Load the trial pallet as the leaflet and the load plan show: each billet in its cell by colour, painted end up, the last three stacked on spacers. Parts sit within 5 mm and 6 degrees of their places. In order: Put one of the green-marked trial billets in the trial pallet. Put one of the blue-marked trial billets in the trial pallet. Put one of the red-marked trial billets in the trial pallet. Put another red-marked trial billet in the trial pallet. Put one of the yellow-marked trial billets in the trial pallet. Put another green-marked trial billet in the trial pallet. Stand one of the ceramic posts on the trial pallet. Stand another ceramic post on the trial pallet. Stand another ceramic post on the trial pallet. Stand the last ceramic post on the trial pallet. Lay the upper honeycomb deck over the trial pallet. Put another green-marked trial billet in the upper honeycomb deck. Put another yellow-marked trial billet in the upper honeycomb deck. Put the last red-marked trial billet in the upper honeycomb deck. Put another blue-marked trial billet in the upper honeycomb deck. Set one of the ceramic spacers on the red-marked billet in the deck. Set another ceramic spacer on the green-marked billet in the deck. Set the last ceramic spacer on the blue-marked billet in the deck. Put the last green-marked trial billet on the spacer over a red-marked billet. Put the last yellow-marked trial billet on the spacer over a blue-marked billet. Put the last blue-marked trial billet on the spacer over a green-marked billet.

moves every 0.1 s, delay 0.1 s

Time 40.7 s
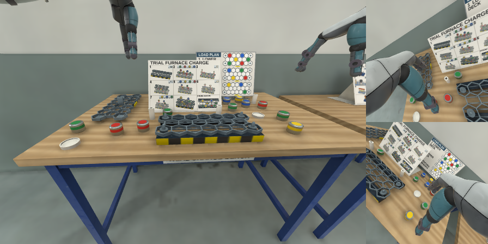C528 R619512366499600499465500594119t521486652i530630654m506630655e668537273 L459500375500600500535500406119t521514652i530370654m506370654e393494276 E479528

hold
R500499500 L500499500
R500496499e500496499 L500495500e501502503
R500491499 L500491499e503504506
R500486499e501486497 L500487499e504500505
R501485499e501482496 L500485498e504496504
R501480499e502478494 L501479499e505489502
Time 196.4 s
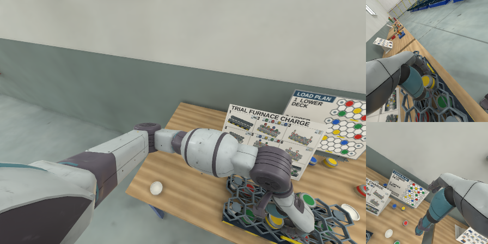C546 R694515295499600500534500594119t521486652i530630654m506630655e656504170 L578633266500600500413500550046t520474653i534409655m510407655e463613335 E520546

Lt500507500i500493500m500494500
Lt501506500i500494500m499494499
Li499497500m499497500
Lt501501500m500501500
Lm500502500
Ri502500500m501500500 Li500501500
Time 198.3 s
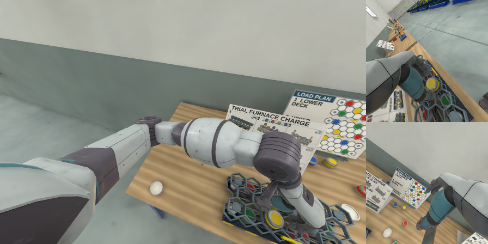C546 R696529294499600500523500597095t522499654i533613655m509616654e660518169 L573617270500600501415500552057t521481653i534404655m509403654e461603342 E520546

R508556501500490500500t500511500i501490500m500489500 L460480541499505500500
R508556500500491500500t500510500i500497500m500495500 L457487543500505501500
R509556500499492500500t500503500i500497500m500495500 L457490543500504501500
R510558500499492500500t500502500m500496500 L458492543500504501500
R510558500499491500500i500499500m500499500e500543505 L459492544500503501500
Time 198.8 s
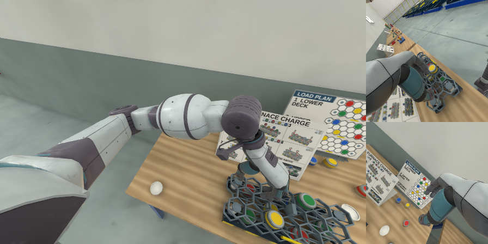C546 R701557294499600500507500600071t522512653i534603655m509604654e663545171 L554609290501600500419501559057t521481653i534404655m509403654e433596346 E520546

R509558501500491500500t500511499i499495499m500495499e498540503 L458493544500503502500
R510557501500492499500t500501500i500499500m500499500 L458494544500503502500
R510557500499492499500t500505500i500497500m500496500 L457495544
R510557500499492500500t500497500i500502500m500501500 L457495544500502501500
R510556501500491500500t500498500 L457495544500502501500
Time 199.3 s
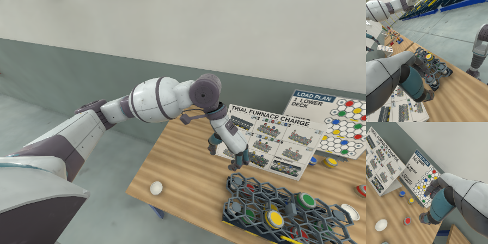C546 R706587295500600500492500600062t522517653i534599655m509600654e662563173 L533605311501600500422500562057t521481653i534404655m509403654e407588342 E520546

R510557502500491500500 L457496544500502501500
R509557502500491499500 L457497544
R509557502500491500500 L457497544500501501500
R507558501500492500500 L456499543500501501500
R507557501500493500500 L457501541500501501500e468485485
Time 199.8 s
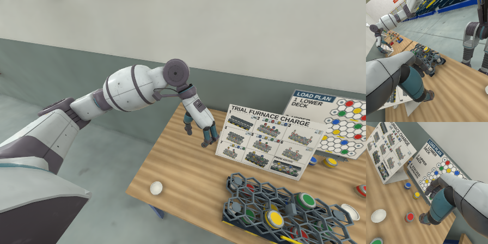C546 R711618295499600500475499597066t521515653i533601654m509601654e660577179 L510603335501600500424501565057t521481653i534404655m509403654e387582335 E520546

R505558501499495499500 L461508536
R504555501499497499500 L468513530
R502550501 L480517518
R501540501e495515504 L491514509
R501529500 L497508502
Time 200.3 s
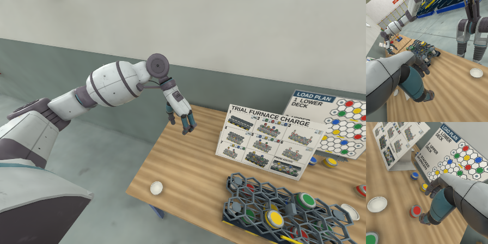C547 R712643296499600500470500595066t521515653i533601654m509601654e656590184 L497608347501600500424501565057t521481653i534404655m509403654e378580329 E520546

R501521499
R500511500 L500500500
hold
R500501500 L500501500
hold
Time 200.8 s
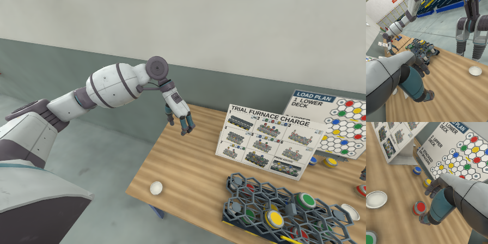C546 R712650296500600500470500595066t521515653i533601654m509601654e655592185 L496609348500600500424500565057t521481653i534404655m509403654e378580329 E520546

hold
R499504498
R498509497
R498515498
R499518500t500502500i500498500m500499500
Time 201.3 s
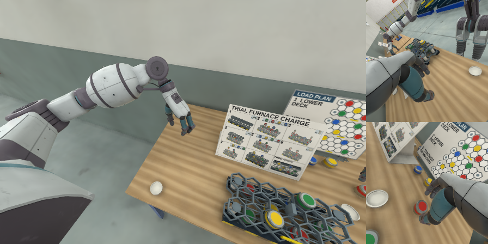C546 R712653295500600499470500595066t521515653i533601654m509601654e655593184 L496609347500600500424500565057t521481653i534404655m509403654e378580329 E520546

R500519500t500505500i500495500m500496500
R500518500
R500515500t500504500i500495500m500496500
R500511500t500504500i500495500m500496500
Ri500495500m500496500
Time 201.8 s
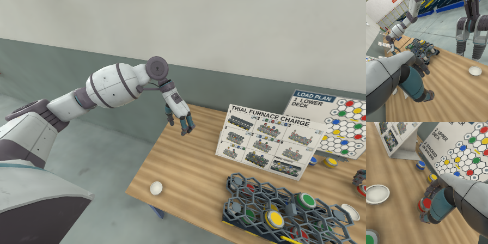C546 R711662295500600499470500595054t522521653i533595654m509596654e653597186 L496609347500600500424500565057t521481653i534404655m509403654e378580329 E520546

Rt500504500i500495500m500496500
Rt500504500i500495500m500496500
Rt500504500i500501500m500496500
Rt500504500m500496501
Rt499500500i500499500m500501500
Rt500509498i500493499m500496499
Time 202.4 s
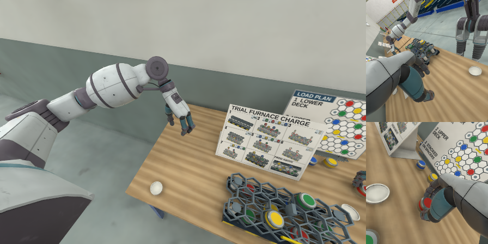C546 R711662295500600499470500595046t522526654i533592655m509592655e653597186 L496609347500600500424500565057t521481653i534404655m509403654e378580329 E520546

Rt501518496i499489498m500491497
Rt502525494i499486497m500487496
R500496500
R500489500t502524494i499486498m500487497
R497475499501499500500
R493459496501498500500
R482450489500497500500
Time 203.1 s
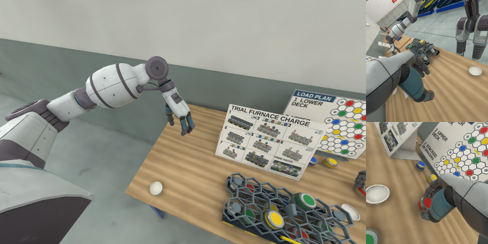C547 R710654294500600500469500595041t522528653i534589655m509589655e654593182 L496609347500600500424500565057t521481653i534404655m509403654e377580329 E520546

R469453483500496500500e501479466
R458460479500494500500e491501466
R453469475500493501500e483517469
R451476473499493501500e482517469
R450477474499493501500e483509468
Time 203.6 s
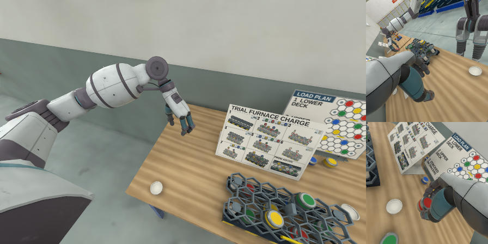C546 R694637285501600500461500592041t522528653i535589655m509589655e649593166 L496610347500600500424500565057t521481653i534404655m509403654e378580329 E520546

R447480474499493501500e483508469
R446481474500494502500e481512471
R446483474500494502500e480513473
R446484475499494501500
R446485475499494501500
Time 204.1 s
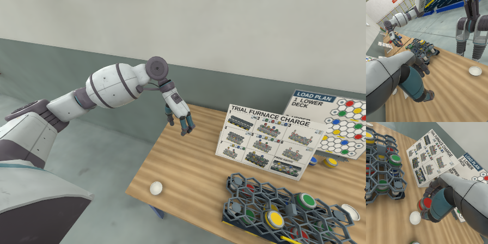C546 R668627272501600501452500588041t522528653i535589655m509589655e639599151 L496609347500600500424500565057t521481653i534404655m509403654e377580329 E520546

R445487475499494501500t503525494i498487497m499488496
R445489474499494502500
R445490475499494501500
R445493475500494501500
R444497475500493501500
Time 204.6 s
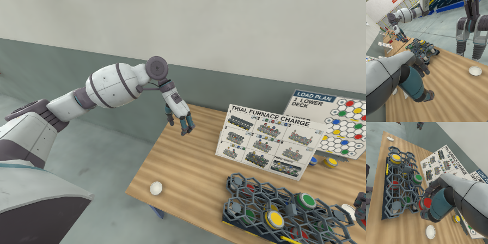C546 R641622260502600500443501582041t522528653i534589655m508589655e627606140 L496609347500600500424500565057t521481653i534404655m509403654e377580329 E520546

R449504476499493502500
R457512480499494502500
R471517487
R485517493
R495511498500499501500
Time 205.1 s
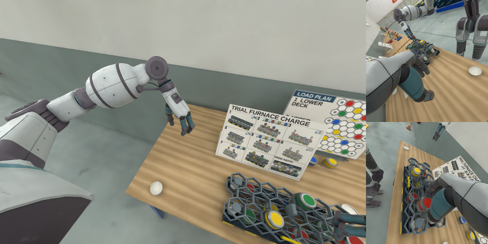C546 R620627250501600500436500577041t522528653i534589655m508589655e615611132 L496609347500600500424500565057t521481653i534404655m509403654e378580329 E520546

R499505499
hold
hold
hold
hold
R499500502
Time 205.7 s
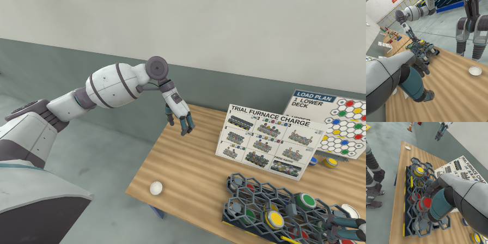C546 R619629250500600500435500576041t522528653i534589655m508589655e614611131 L496609347500600500424500565057t521481653i534404655m509403654e378580329 E520546

R499501503
R499502503
R500503501
R500506500
R500507499
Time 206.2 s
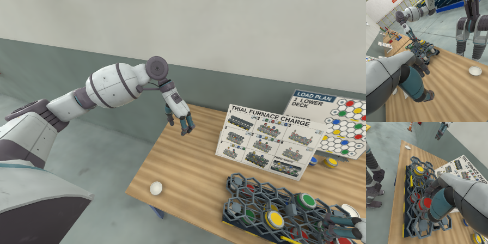C546 R619632251500600500435500576041t522528653i534589655m508589655e614612131 L496609347500600500424500565057t521481653i534404655m509403654e377580329 E520546

R499505500
R499504500t501519496i498490498m500491497
R499503500t500506499i499497499m500497499
Rt500499500i500501500m500501500
R500500500
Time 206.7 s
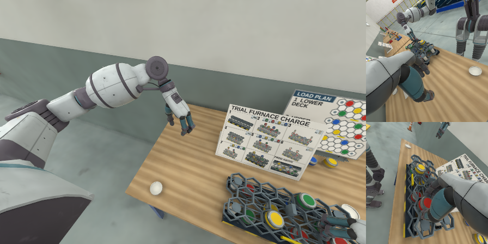C546 R619634251500600500435500576045t522525653i534591655m508590655e613612131 L496609347500600500424500565057t521481653i534404655m509403654e378580329 E520546

Ri500501500m500501500
Rt501500500i500501500m500501500
Rt500498500i500503500m500503500
Rt500493500i500506500m500507500
Rt499493500i500505500m501506500
Rt499496500i500502500m501503500
Rt499500500
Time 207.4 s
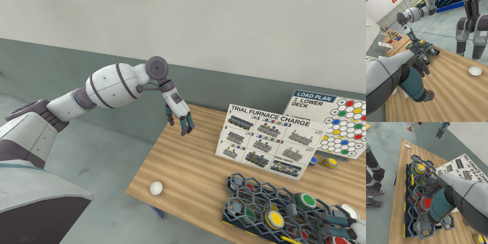C546 R619634251500600500435500576058t522519653i534597655m509597655e613612131 L496609347500600500424500565057t521481653i534404655m509403654e378580329 E520546

R500498500m500499500
R500493500t500501500
R500483500
R500472500
R501464500
R502459499500499500500
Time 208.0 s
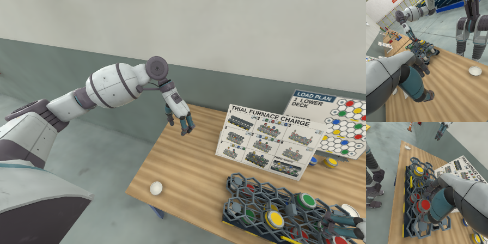C546 R619626251500600500435500576056t521520653i534596655m509596655e617610133 L496609347500600500424500565057t521481653i534404655m509403654e378580329 E520546

R502460500
R501466500
R499476501
R498486500499501500500
R498494500
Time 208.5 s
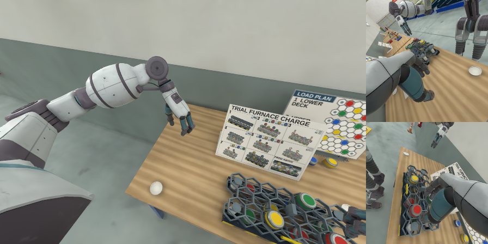C546 R620609251500600500435500576056t521520653i534596655m509596655e625605136 L496609347500600500424500565057t521481653i534404655m509403654e378580329 E520546

hold
hold
hold
B504500500
B515498500
B530494500
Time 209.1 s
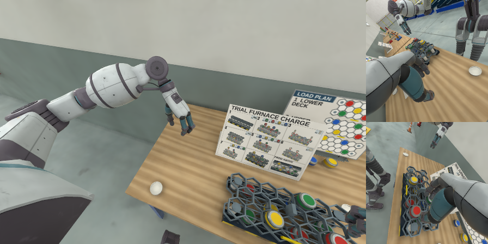C546 R619609251500600500435500576056t521520653i534596655m509596655e626605138 L496609347500600500424500565057t521481653i534404655m509403654e378580331 E520546

B545491500
B555490500
B560489500
B558489500
B550491500
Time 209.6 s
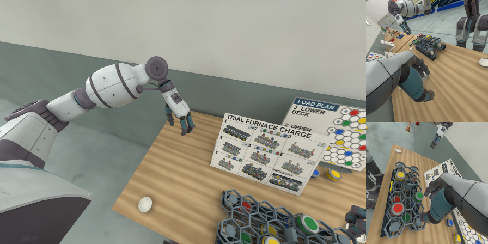C547 R619609250500600500436500576056t521520653i534596655m509596655e626605138 L496609347500600500424500565057t521481653i534404655m509403654e379580331 E520546

B537493500
B520496500
hold
hold
hold
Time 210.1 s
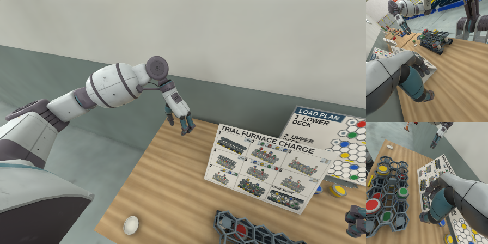C547 R619609251500600499435500576056t521520653i534596655m509596655e625605136 L496609347500600500424500565057t521481653i534404655m509403654e377580329 E520546

hold
hold
hold
hold
hold
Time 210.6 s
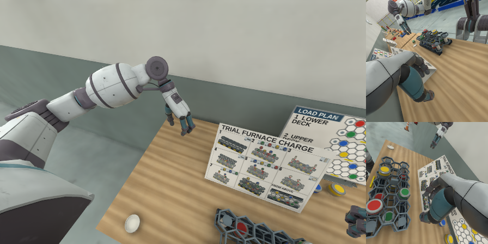C547 R619609250500600500435500576056t521520653i534596655m509596655e625605136 L496609347500600500424500565057t521481653i534404655m509403654e377580328 E520546

hold
hold
E498501
E484505
E456514
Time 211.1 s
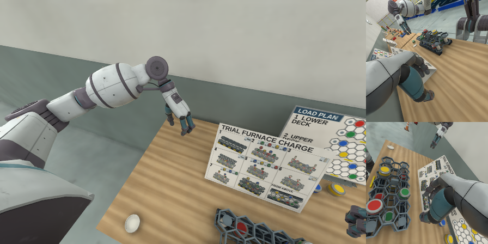C547 R619609252500600500435500576056t521520653i534596655m509596655e626605137 L495609347500600500423500564057t521481653i534404655m509403654e376580327 E519546

E421525
E387535
E364543
E354546
E358545
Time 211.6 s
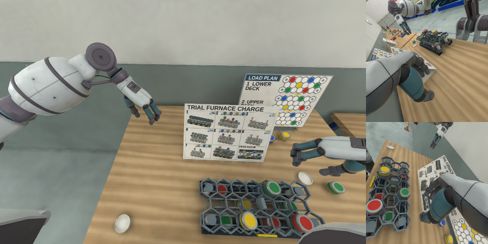C556 R591605311500600500405500532056t521520653i534596655m509596655e655602216 L436606330500600500401500516057t521481653i534404655m509403654e344577253 E489556

E377539
E408529
hold
hold
hold
